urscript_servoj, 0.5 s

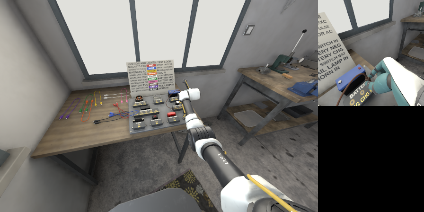R joints 53 14 45 1 -41 68, 753 -387 72, 60 35 -72, 51 -86 0, 1, tips 15 36 124, 16 57 126, 6 45 62, -10 43 56, -22 42 51. Torso joints 306. Base. Camera 99 -10 594, 72 -20 -67, -25 -97 2
servoj([0.9309, 0.2462, 0.7829, 0.0189, -0.7183, 1.1918])
rq_move(253)
set_thumb([0.015, 0.036, 0.124])
set_index([0.016, 0.057, 0.126])
set_middle([0.006, 0.045, 0.062])
set_ring([-0.010, 0.043, 0.056])
set_little([-0.022, 0.042, 0.051])
set_torso([0.306])
set_base([0.000, 0.000, 0.0000])

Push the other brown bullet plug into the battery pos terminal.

servoj([0.9334, 0.2442, 0.7485, 0.0165, -0.6864, 1.1927])
rq_move(255)
set_thumb([0.016, 0.045, 0.121])
set_index([0.017, 0.049, 0.123])
set_middle([0.006, 0.045, 0.063])
set_ring([-0.010, 0.042, 0.057])
set_little([-0.022, 0.041, 0.052])
set_base([0.000, 0.000, -0.0001])
